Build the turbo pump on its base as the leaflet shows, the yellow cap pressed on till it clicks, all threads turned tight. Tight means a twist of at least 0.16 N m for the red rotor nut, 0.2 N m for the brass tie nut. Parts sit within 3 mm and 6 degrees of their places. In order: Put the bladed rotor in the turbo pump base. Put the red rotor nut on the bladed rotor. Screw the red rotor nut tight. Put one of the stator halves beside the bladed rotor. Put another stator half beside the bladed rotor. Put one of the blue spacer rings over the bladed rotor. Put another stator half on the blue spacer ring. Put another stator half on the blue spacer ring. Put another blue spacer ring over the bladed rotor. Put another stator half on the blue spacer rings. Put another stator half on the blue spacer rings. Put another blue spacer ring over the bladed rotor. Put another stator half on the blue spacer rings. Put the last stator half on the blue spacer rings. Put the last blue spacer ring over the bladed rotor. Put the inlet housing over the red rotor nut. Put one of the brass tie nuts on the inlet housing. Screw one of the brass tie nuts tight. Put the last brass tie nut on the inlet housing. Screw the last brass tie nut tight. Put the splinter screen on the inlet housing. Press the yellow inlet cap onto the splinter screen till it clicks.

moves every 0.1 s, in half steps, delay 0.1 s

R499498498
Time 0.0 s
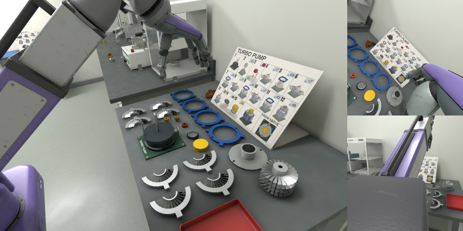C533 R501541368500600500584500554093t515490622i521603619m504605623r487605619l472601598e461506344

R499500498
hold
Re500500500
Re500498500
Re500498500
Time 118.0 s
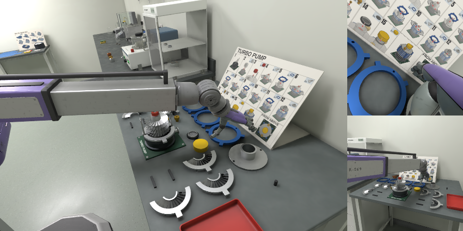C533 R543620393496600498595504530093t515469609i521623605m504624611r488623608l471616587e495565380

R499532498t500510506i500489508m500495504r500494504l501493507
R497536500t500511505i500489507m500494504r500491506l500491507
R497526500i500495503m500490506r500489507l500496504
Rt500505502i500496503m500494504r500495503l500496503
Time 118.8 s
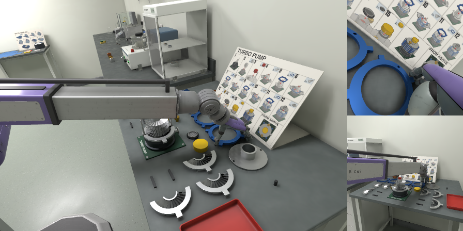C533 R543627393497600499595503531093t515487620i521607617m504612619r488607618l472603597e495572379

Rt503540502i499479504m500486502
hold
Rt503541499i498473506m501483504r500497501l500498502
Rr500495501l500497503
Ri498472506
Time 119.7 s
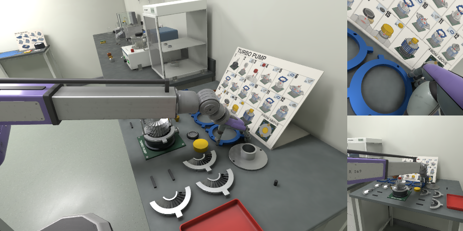C533 R543627393498600499595502531093t516493622i522606618m503608621r488601620l471599600e494572379

R495424503
R492402506
R485392510t501540497i497470505m503484502
R479388512501500502500
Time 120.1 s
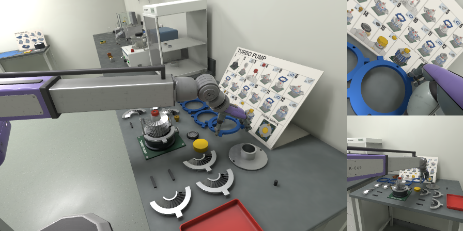C533 R542612394497600499595503531093t516494623i523607618m502608621r488601620l471599600e493561380

R462388512
R443398506503500500500
R422412501503500500500
R409424496
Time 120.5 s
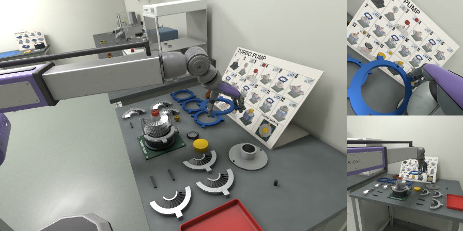C533 R534592396497600500595503531093t516494623i523607618m503608621r488601620l471599600e487543381

R401438494t500539497i496469505m504483502
R395444490503500500500
R393450490
R393452490502500503500
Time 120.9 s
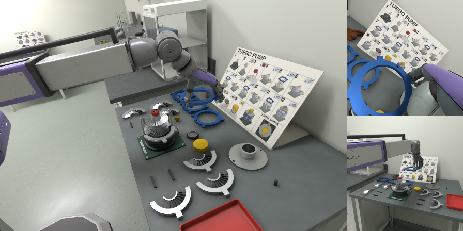C533 R515580395497600501595502531093t515494623i523607618m503608621r488601620l471599600e468532380

R390454489502500503500
R390456489
R390474489
R390498489502500503500
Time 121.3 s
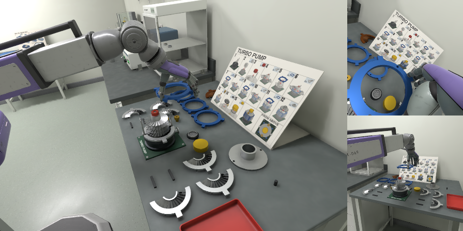C533 R493571393497600502595502531093t515494623i523607618m503608621r488601620l471599600e448525377

R408536491504500502500
R437574493m505483502
R465590495
R486580498
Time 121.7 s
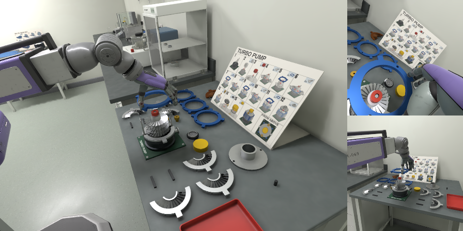C533 R478578392497600504595502531093t515494623i523607618m503608621r488601620l471599600e430531375

R496552498501500502500i495468505
hold
hold
hold
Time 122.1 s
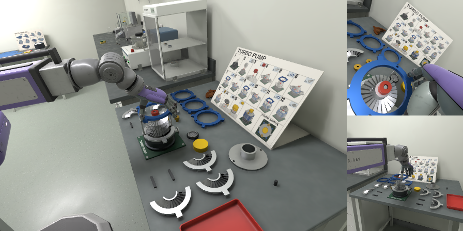C533 R477590391496600504595503531093t515494623i523607618m503608621r488601620l471599600e428540374

hold
R497498500
R497500500
R497504500
R497506500
R499508498t502538498i494467505m506483503
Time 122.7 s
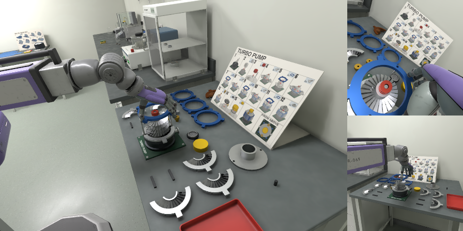C533 R476590391496600504595503531093t515494623i523607618m503608621r488601620l471599600e428541374

R499510498
R499512498
R499512498
R499512498
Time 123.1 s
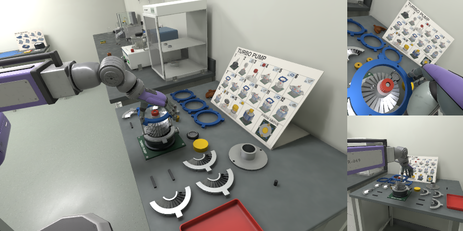C533 R476593391495600504595503531093t515493623i522606618m503608622r488601620l471599600e428542374

R498510501
R497508500
R499510498
R499510498
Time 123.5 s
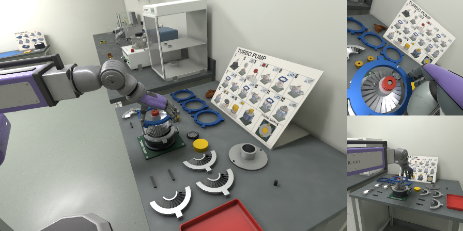C533 R476595391496600504595503531093t515493623i522606618m503608622r488601620l471599600e428544374

R500508500
R498504501
R498502501499500498500
R500498500500500500500
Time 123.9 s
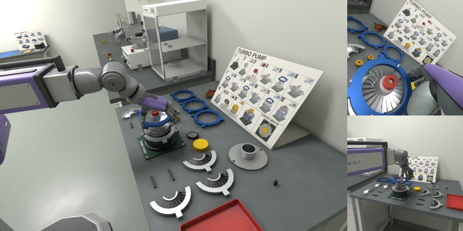C533 R476597391495600504595503531093t515493623i522606618m503608622r488601620l471599600e428546374

hold
Ri495466505m507483502
hold
R497498500
hold
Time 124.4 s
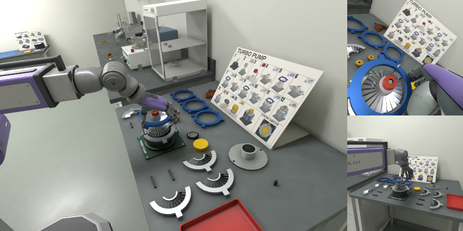C533 R476596391495600504595504531093t515493623i522606618m504608622r488601620l471599600e429545374

R500500500
R502500499500500497500
R503500500
R500500500
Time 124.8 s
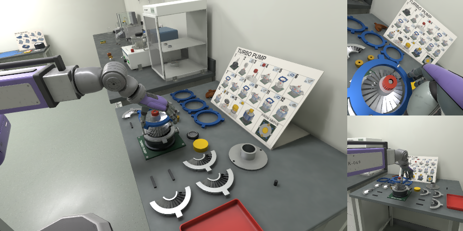C533 R476596391495600504595504531093t515493623i522606618m504608622r488601620l471599600e429546374

R497500500
R496500498
R498500497
R499500496
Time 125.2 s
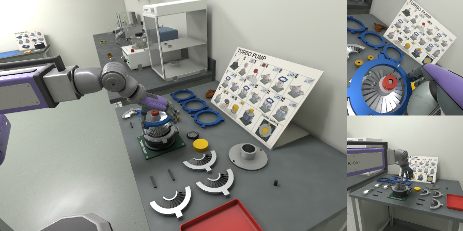C533 R476597391495600504595503531093t516493623i522606618m504608622r488601620l471599600e428546374

R503500498t500538497i494465504m507484501
R503500500
R501500502
R497498500
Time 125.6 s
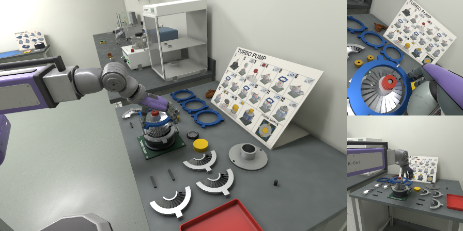C533 R477597391495600504595503531093t516493623i522606618m504608622r488601620l471599600e429546374

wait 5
R499498498
hold
hold
hold
R499500498
Rt500538498i494465504m508484502
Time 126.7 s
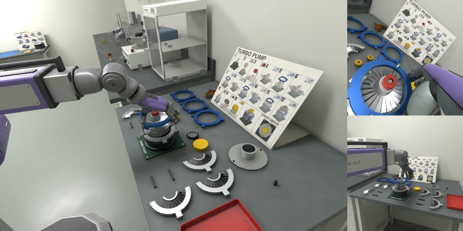C533 R477597391496600504595503531093t515493623i522606618m504608621r488601620l471599600e428546374

R499500498
hold
hold
R499498498
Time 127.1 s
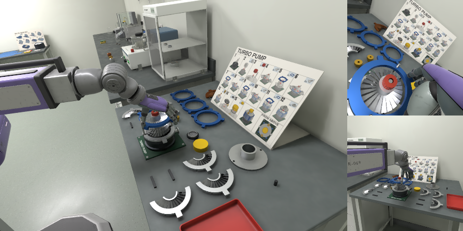C533 R477597391496600504595503531093t515492622i522605618m504607622r488601620l471599600e428546374

hold
R499512498
R499528498
R499540498
R499542498
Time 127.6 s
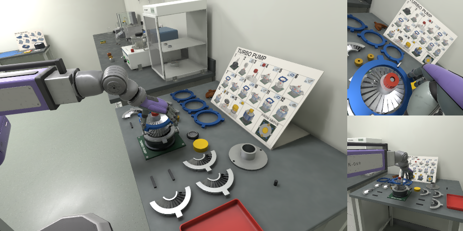C533 R477600391496600504595503531093t515492622i522605618m504607622r488601620l471599600e428548374

R499542498
R499542498
R499534498
R499526498
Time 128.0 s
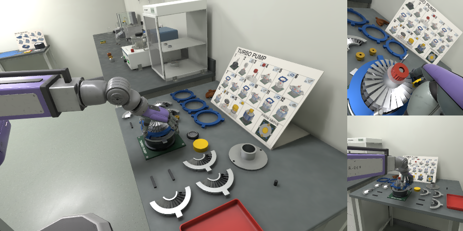C533 R477608391496600504595503531093t515492623i522605618m504607622r488601620l471599600e429556374

R499514498
hold
hold
R499500498498500501500t500524501i497480504m503491501
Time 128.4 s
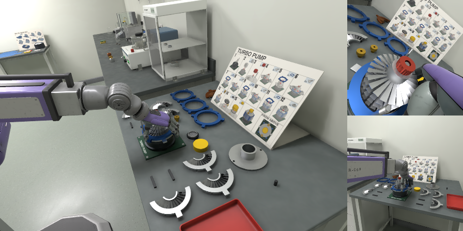C533 R477612391496600504595502531093t515492623i522605618m504607622r488601620l471599600e428558374

Rt500504501i499497501m501499500
Rt500499500i500501500m500501500
Rr500501500l500501500
Rt500500499i499500499m501501499r500502500l500501499
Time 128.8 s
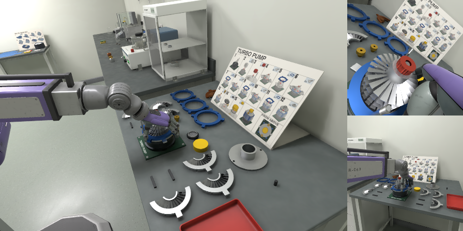C533 R477612391496600503595503531093t515489622i523608617m503609621r488602620l471599600e428558374

Rt500500499i499500499r500502500l500502499
Rt499497498i499503497m501504497r500504499l500504498
Rt499496498i499504497m501504497r500504499
Rt499496498i499503496
R500492500i499501499m500501500r500503499l500502498
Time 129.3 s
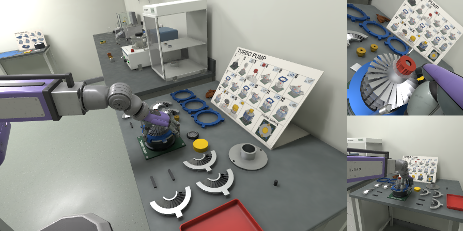C533 R477612391496600503595503531093t515487620i522610615m504613618r488606619l471603598e429558374

R500468500t500498499i500499500m500498501r500505497l500504497
R499440498i500499501r500505497l500504497
R499418498i500499501
R499410498
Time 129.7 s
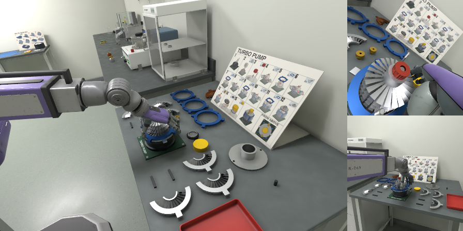C533 R477607391496600503595503531093t514484619i522611614m504612618r488611616l471606595e429554374

R500416500l500501499
R500430500
R500456500
hold
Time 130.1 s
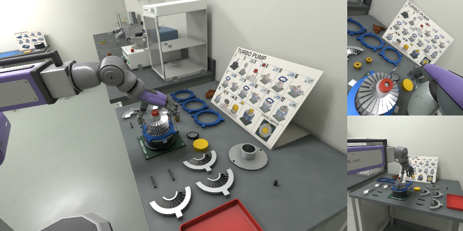C533 R477591391496600503595503531093t514483619i521611615m504612619r488612616l471608594e428541374

hold
hold
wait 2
Ri499499501m499494502r500499500
Rt501502501i497497502m499478503r499483504l501493504
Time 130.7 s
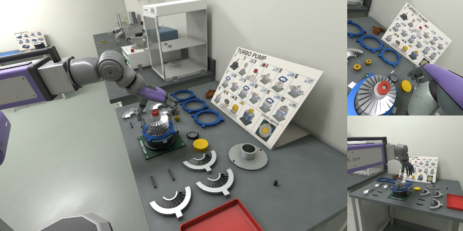C533 R477589391496600503595503531093t514483619i521611615m504612619r488612616l471608594e429539374

Rt500505503i495494503m500443489r500448498l502472510
Rt500506503i495494502m502438476r502432479l507441500
Ri497496502m503452468r504441461l508437480
Rm502480481r503470469l508455469
